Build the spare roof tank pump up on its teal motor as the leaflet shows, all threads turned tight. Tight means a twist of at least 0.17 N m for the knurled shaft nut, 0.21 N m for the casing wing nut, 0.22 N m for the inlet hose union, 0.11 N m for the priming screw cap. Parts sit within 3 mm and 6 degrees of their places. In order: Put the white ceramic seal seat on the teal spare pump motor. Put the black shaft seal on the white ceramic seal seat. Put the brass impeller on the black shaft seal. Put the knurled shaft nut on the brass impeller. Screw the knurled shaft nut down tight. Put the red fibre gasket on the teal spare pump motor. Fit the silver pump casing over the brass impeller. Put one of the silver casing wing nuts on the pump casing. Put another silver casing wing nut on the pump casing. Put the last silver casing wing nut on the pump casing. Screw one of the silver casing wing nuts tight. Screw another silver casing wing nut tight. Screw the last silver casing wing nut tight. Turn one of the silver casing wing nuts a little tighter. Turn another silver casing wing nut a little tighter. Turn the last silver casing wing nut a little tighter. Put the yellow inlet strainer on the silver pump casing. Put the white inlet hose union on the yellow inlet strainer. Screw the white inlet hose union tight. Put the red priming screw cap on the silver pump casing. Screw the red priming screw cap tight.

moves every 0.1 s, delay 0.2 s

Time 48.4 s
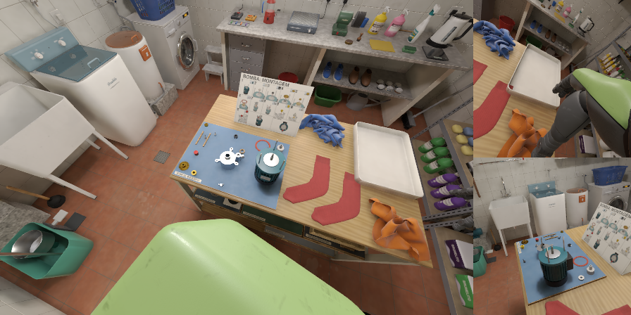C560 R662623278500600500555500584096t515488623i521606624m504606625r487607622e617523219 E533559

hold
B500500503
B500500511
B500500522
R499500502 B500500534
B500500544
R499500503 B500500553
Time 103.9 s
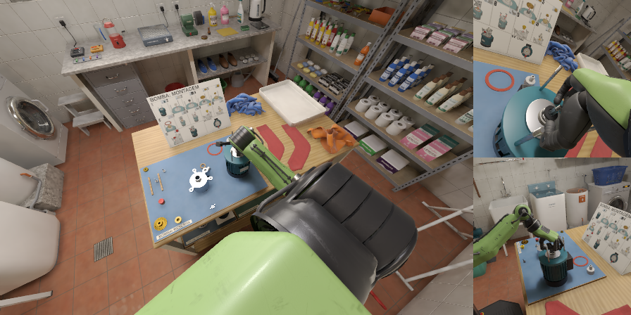C557 R501650363500600500507500600020t517523607i517571608m506543574r490540566e553626292 E462556

R500467500500506500500
R500480500
R501493500499501499500
hold
R500501500500500500500
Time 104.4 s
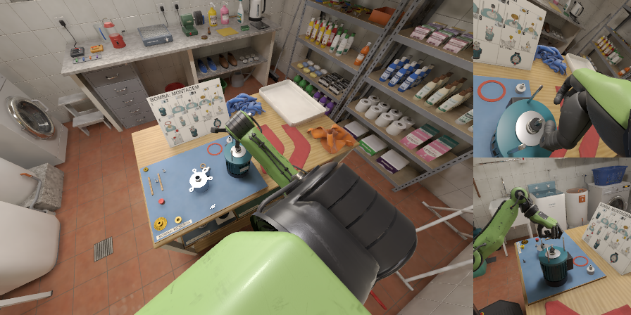C557 R501635363500600501516500599020t517523607i517571608m506543574r490540566e549624300 E462556

hold
hold
hold
B500500507
B500500520
B500500535
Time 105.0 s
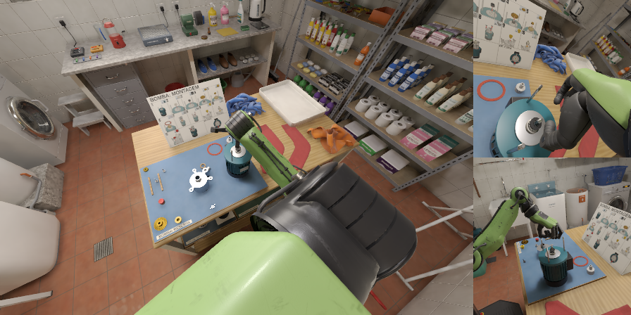C557 R501636363500600500516500599020t517523607i517571608m506543574r490540566e549624300 E462556

R498499500 B500500548
B500500558
B500500567
R499500500 B500500572
B500500574
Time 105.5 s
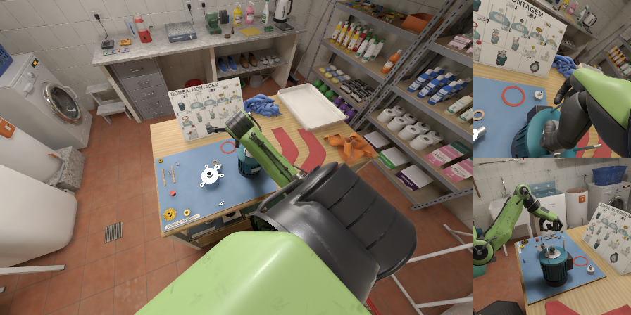C557 R501635363500600500516500599020t517523607i517571608m506543574r490540566e549624300 E462556

R499500500500500500500 B500500573
B500500570
B500500564
B500500554
B500500542
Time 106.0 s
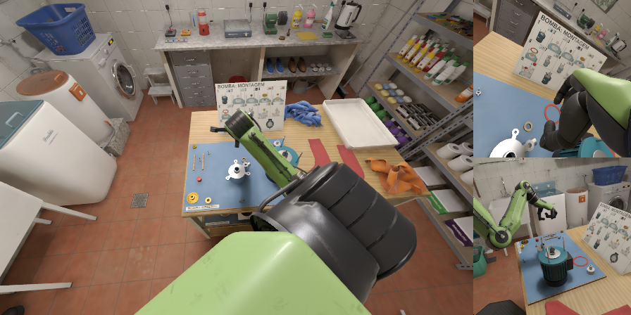C557 R501635363500600500516500599020t517523607i517571608m506543574r490540566e549624300 E462556

R501500499 B500500529
B500500515
R502500500
R501500500
hold
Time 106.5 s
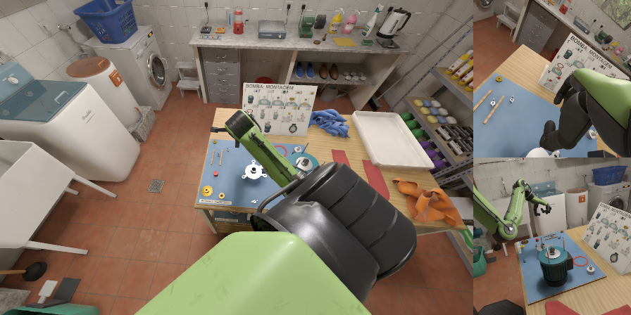C557 R501635363500600500516500599020t517523607i517571608m506543574r490540566e549624300 E462556

hold
R495502496501496500500
R492506492502491500500
R490509490503486500500
R489510490505484500500
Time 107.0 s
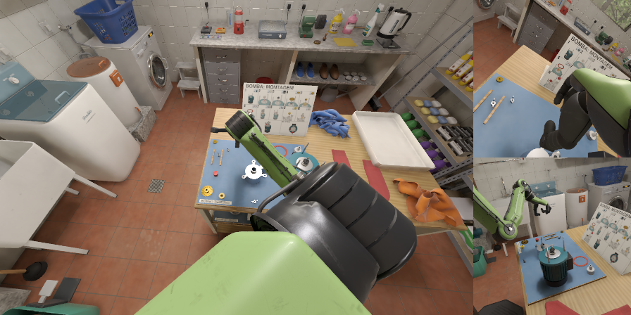C557 R500636363500600501514499599020t517523607i517571608m506543574r490540566e549624299 E462556

R489511490507483500500
R490512490507484501500
R490513491508484502500
R490513491509484502500
R491513490509485503500
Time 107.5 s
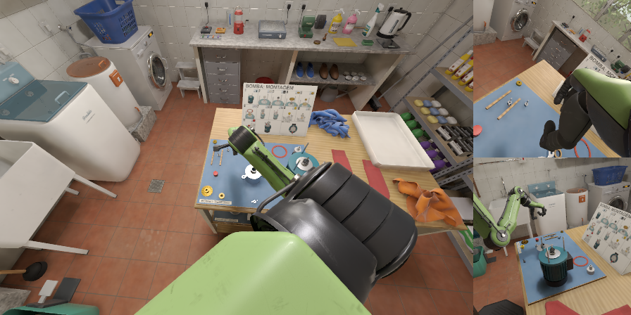C557 R495641358499599510485490598020t517523607i517571608m506543574r490540566e554627289 E462556

R491513490509485504500
R491515490510485504500
R490516490510486505500
R488519488510487506500
R485524485509488506500
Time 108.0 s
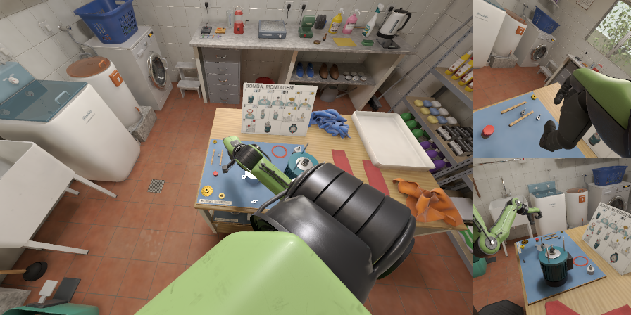C557 R490648354489596526459472587020t517523607i517571608m506543574r490540566e563627277 E462556

R480530481505491504500
R475534478500495500500
R473534480494499495500
R475530483488500492500
R477526484485500490500
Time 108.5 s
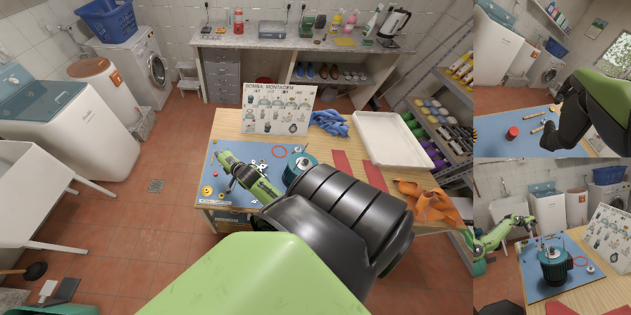C557 R480663346477592533447460575020t517523607i517571608m506543574r490540566e557631261 E462556

R479523485485498490500
R478522484486496490500
R478522483487494490500
R479518484491493493500
R483513487495493496500
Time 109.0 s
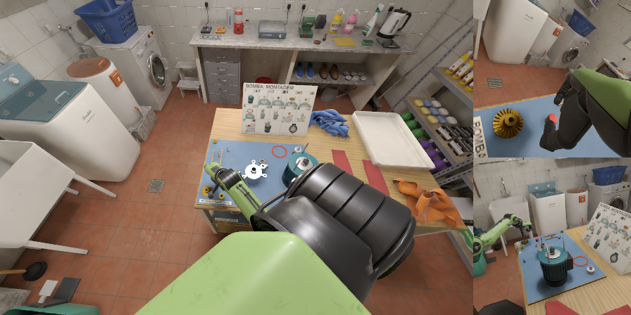C557 R469677336493599509440489579020t517523607i517571608m506543574r490540566e535635258 E462556

R491506492
R497501497
hold
hold
R499501499498504503500
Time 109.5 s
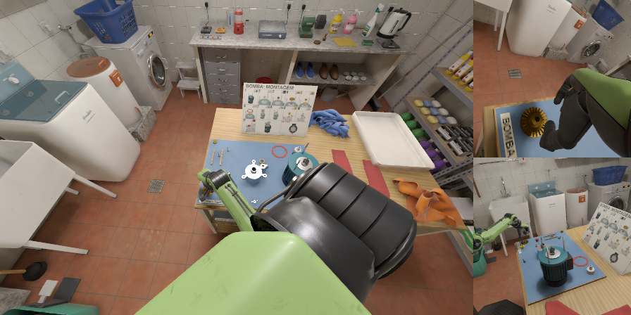C557 R462683331500600500433500574020t517523607i517571608m506543574r490540566e526636258 E462556

R499503498496509505500
R499505498495511506500
R499506498496511506500
R500509499496511507500
R500512499496510506500
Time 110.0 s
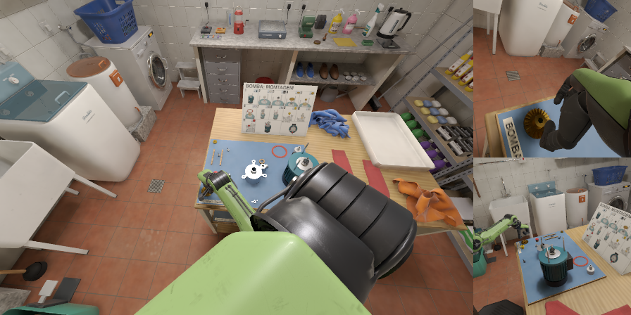C557 R461684330494600495441500581020t517523607i517571608m506543574r490540566e527636257 E462556

R500517499498506504500
R500520500
R500519500
R500514501500500500500
R500509501
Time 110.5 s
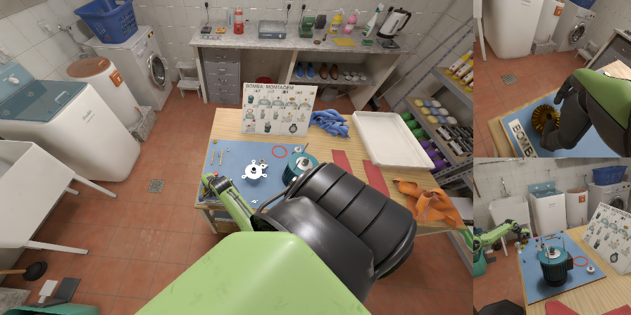C557 R461692329485598492452500588020t517523607i517571608m506543574r490540566e528635256 E462556

R500505500
R500503500
hold
hold
Rt501504500i501496500
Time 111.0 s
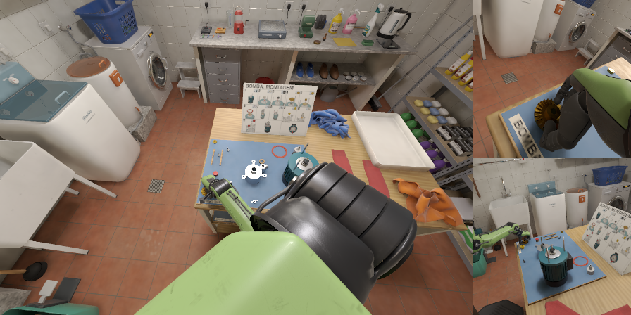C557 R461696329485598492452500588019t517523606i517571608m506543574r490540566e527636257 E462556

Rt501505500i501495500
Ri501495500
Ri500495500
Ri500495500
Rt500502500i500495500
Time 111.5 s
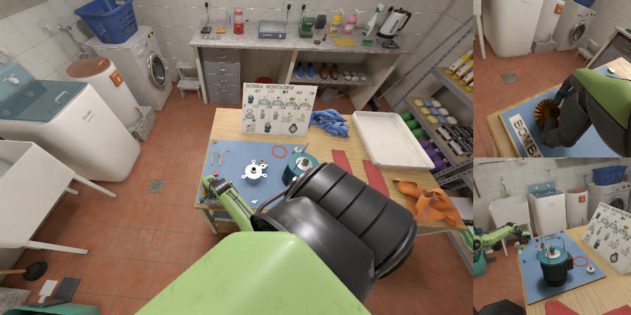C557 R461696329485598492452500588013t517527606i518566608m506543574r490540566e527636258 E462556

Rt500503500i500500499
R501501499t500504500
Rt500501500i501497499
Rt500502499i501493498m500500498r500500498
Rt500503498i501491497m500500497r500500497
Rt500504498m500500497
Rt500505498m500500497r500500497
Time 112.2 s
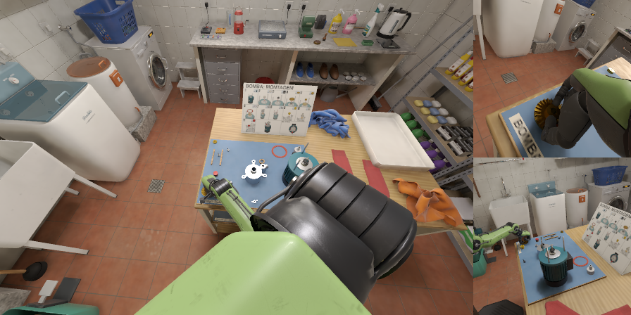C557 R461696329485598492453500588009t518529606i518563608m506543574r490540566e528636257 E462556

Rm500500497r500500497
Rm500500497
Rt500504499i501494498
Rt500501499i500498499m500500501r500500501
Rt500499500i500501500m500500502
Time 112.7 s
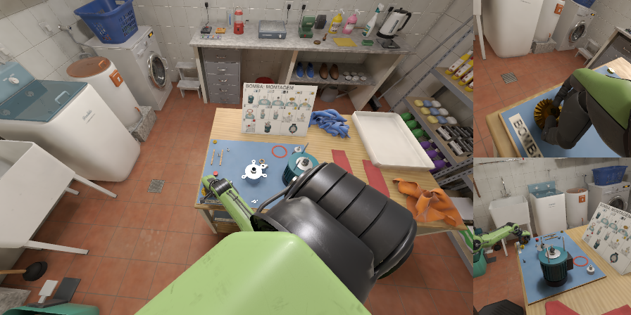C557 R461696329485598492453500588008t518530606i518563608m506543568r490540561e528636257 E462556

Rt500497500i500502500
Ri500502500
hold
Ri500502500
R500502500t499498500
R500503500i499501500
Rt499498501i499501501
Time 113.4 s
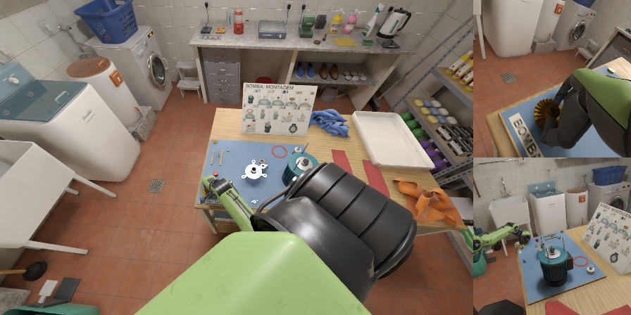C557 R461696329485598492452500588012t518528606i518565608m506543570r490540562e528636257 E462556

hold
Rt500502502i500497501m500500505r500500504
Rt500503501i501496500
Rt500504501i501495500
Rt500504501i500500499
Rt500501500i500499499
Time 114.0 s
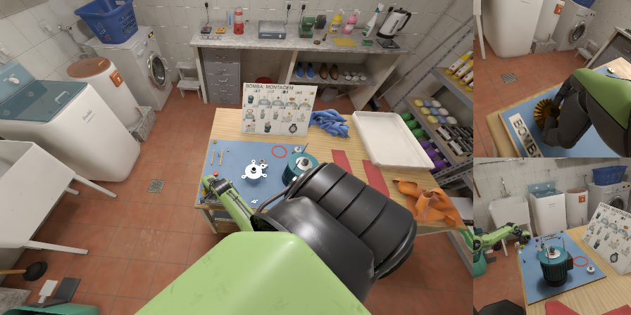C557 R461696330485598492453500588010t518528606i518564608m506543574r490540565e527636258 E462556

Rt499502499i500497498m500500499
Rt500503499i501494498m500500497r500500497
Rt500505499i501493498
Rm500500497r500500497
Ri501493498m500500497r500500497
Rm500500497
Rt500505498m500500497r500500497
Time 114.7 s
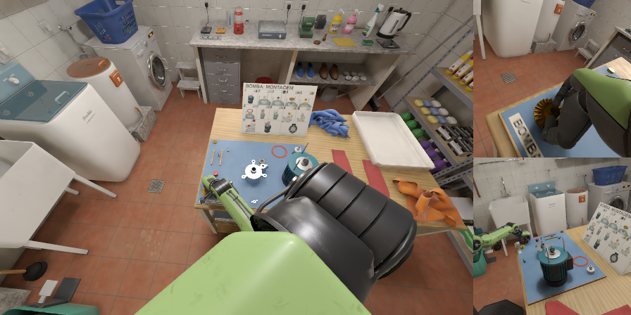C557 R461697330485598492453500588009t518530606i518563608m506543571r490541563e527636258 E462556

hold
Rm500500497r500501497
R500499500
R500495500m500500497r500501498
R499489500
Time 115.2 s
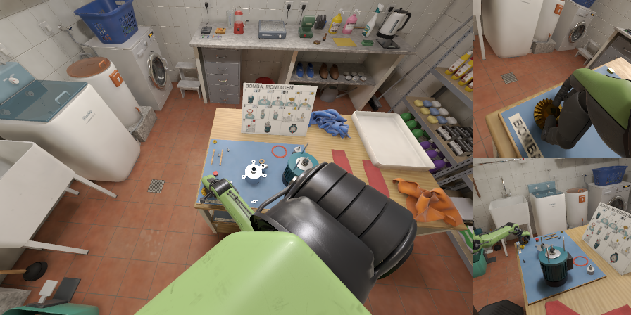C557 R461696330485598492453500588008t518530606i518563608m506543566r490541558e528636258 E462556

R499485500i501493497m500501498r500501499
R500484500
R500486500
R499492500
R499497500
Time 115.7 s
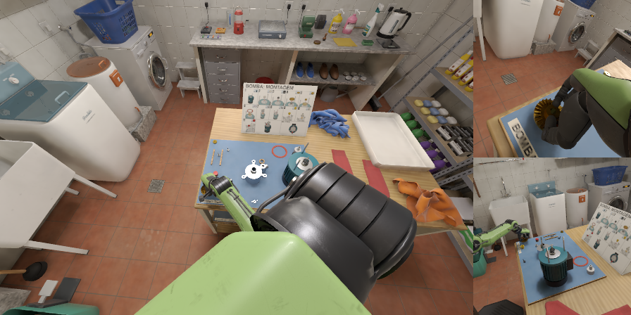C557 R461690329485598492452500588009t518530606i518563608m506544563r490542556e528635257 E462556

hold
R500499500
R500499500
R497495503
R494489506502499501500
R491477508507498504500
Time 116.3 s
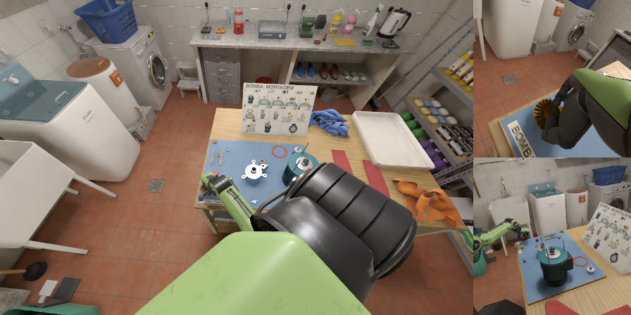C557 R461689329485598492452500588009t518530606i518563608m506544563r490543556e528635256 E462556

R489468509511497506500
R490467508514498508500
R491469507514499509500
R491469507514499510500
R490466508513500509500
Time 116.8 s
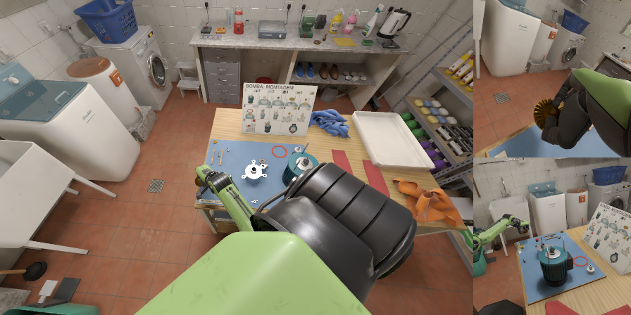C557 R456675334475596508450480584009t518530606i518563608m506544563r490543556e527635255 E462556

R489462510508499505500
R487460512501499501500
R487464512495498497500
R489470510491498494500
R490473510489498492500
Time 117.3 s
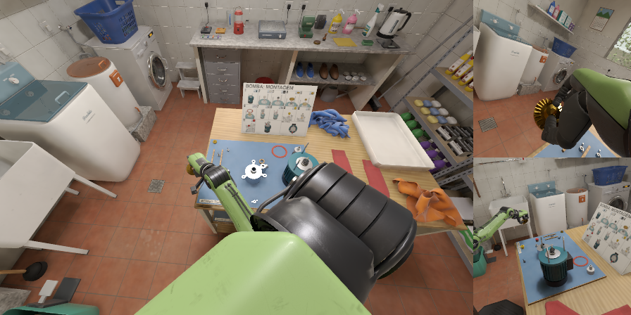C557 R449655340466592520452465580009t518530606i518563608m506544563r490543556e524635255 E462556

R491474510488498492500
R490472510487499491500
R489470511487499491500
R488471512490499493500
R489476511494500496500
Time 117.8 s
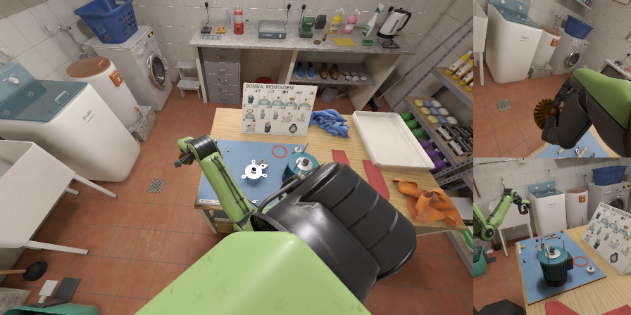C557 R445641345480598499446490584008t518530606i518563608m506544563r490543556e510633274 E462556

R493485506497500498500
R498494502
hold
hold
hold
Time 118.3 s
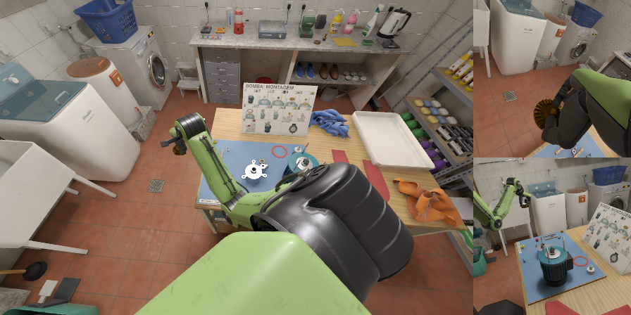C557 R441632348486599491445500584008t518530606i518563608m506544563r490543556e500627287 E462556

B500500496
B500500487
B500500475
R502499500 B500500465
B500500456
B500500448
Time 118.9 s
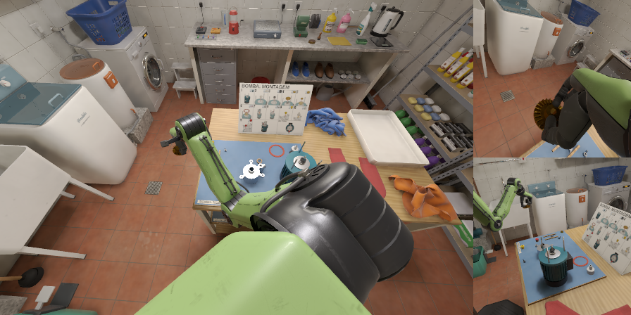C557 R441632348486599491445500584008t518530606i518563608m506544563r490543556e500627287 E462556

B500500440
R501500500 B500500434
B500500429
B500500425
B500500421
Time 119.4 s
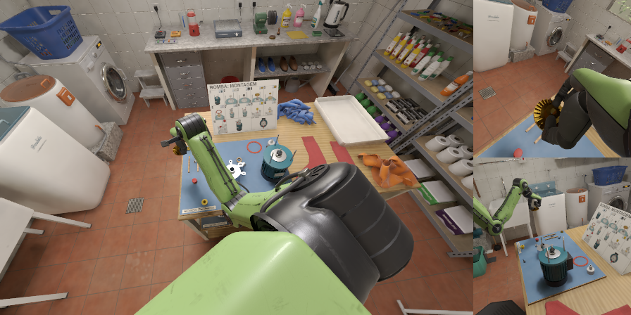C557 R442633349486599491446500584008t518530606i518563608m506544563r490543556e500627287 E462556

R501499500500501500500 B500500419
B500500418
R500499500500500500500 B500500419
B500500422
B500500425
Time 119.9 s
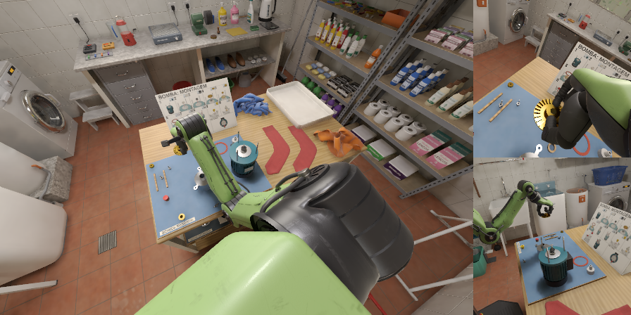C557 R442632349486599491446500584008t518530606i518563608m506544563r490543556e501627287 E462556

B500500429
B500500435
B500500442
R500500499 B500500450
B500500459
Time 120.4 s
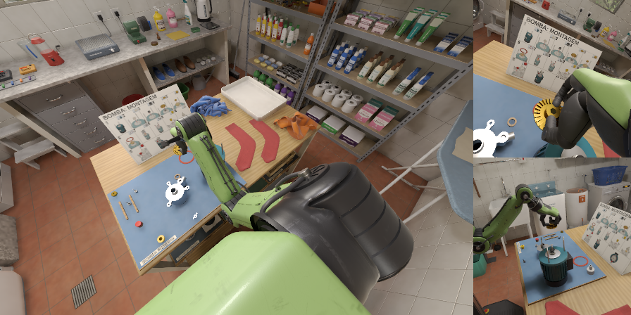C557 R442632349486599491446500584008t518530606i518563608m506544563r490543556e500627287 E462556

B500500468
R499499500 B500500477
B500500487
R499499500
hold
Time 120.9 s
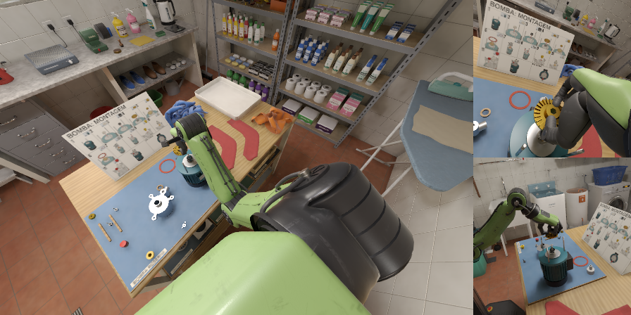C557 R442632348486599491446500584008t518530606i518563608m506544563r490543556e500627287 E462556

R499500499
hold
hold
hold
R500499500500500500500 E507501
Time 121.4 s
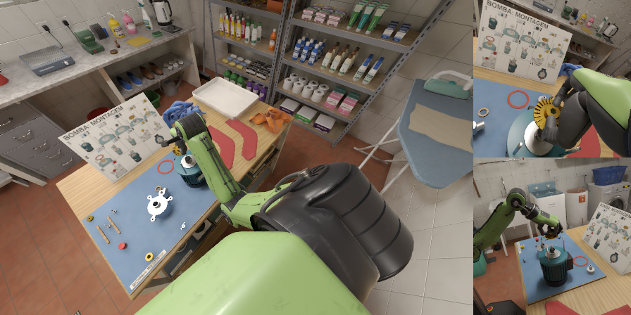C557 R441633348486598491446500584008t518530606i518563608m506544563r490543556e500627287 E462556

E529501
E560502
E588502
E599502
E589502
E560501
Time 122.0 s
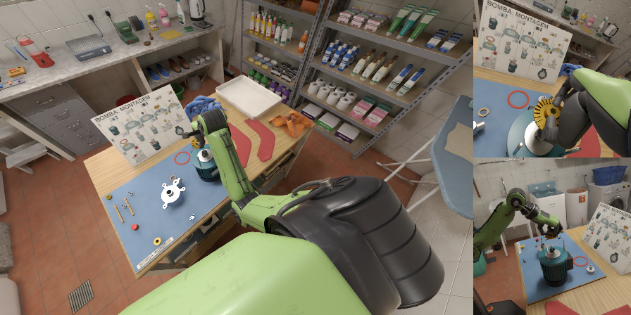C557 R466632358484598494464500593008t518530606i518563608m506544563r490543556e511627285 E473557

hold
hold
hold
hold
hold
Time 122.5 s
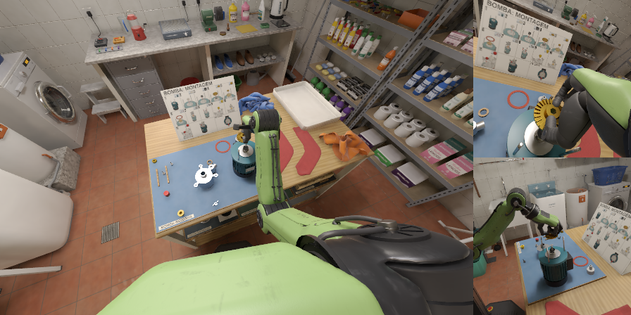C558 R507632362483599499495500600008t518530606i518563608m506544563r490543556e527627279 E491557

hold
R506505498500502500500
R512510496500504500500
R510514497500503500500
R504516499
R500517500
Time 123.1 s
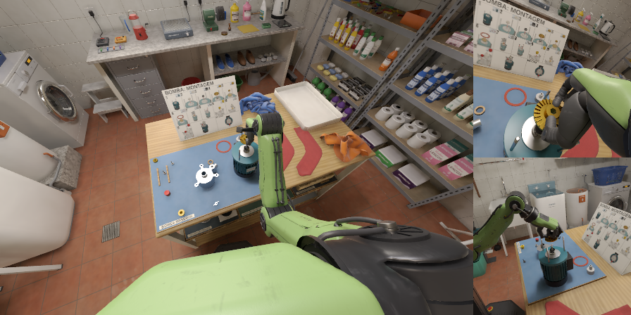C558 R510635361483599500499500600008t518530606i518563608m506544563r490543556e529628277 E492557

R499516500500500500500
R500514499
R501512499
R501507500
R500502500
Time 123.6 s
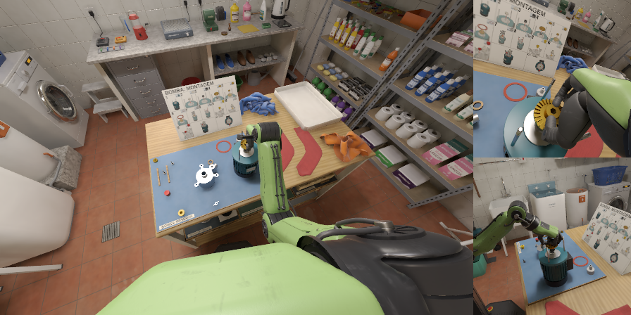C558 R511644360483599500499500600008t518530606i518563608m506544563r490543556e531630273 E492557

hold
hold
hold
R500502500
R500504500
R500505500
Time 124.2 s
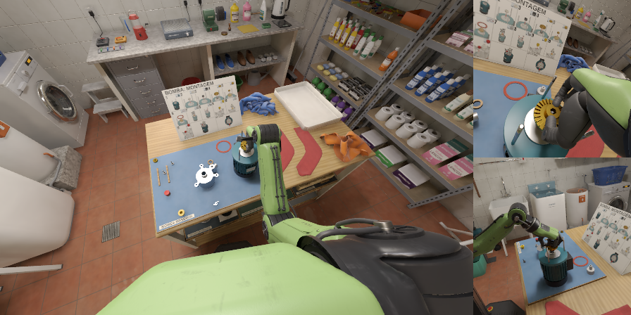C558 R510645360483599500499500600008t518530606i518563608m506544563r490543556e531630272 E492557

R500506500
R500506500
R500505500
R500503500
hold
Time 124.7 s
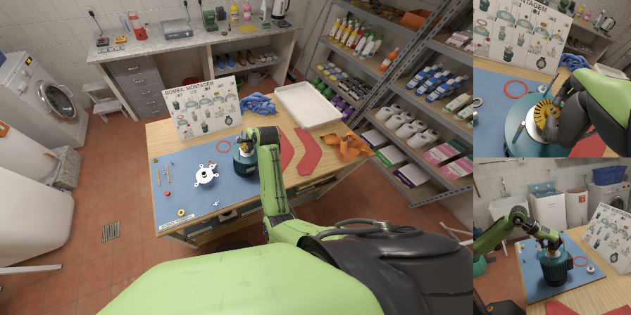C558 R510648361483599500499500600008t518530606i518563608m506544563r490543556e531631271 E492557

hold
Rt500503499i500497499
Rt500501500i500499500
Rt500498500i500501500
Rt500497500i500503500
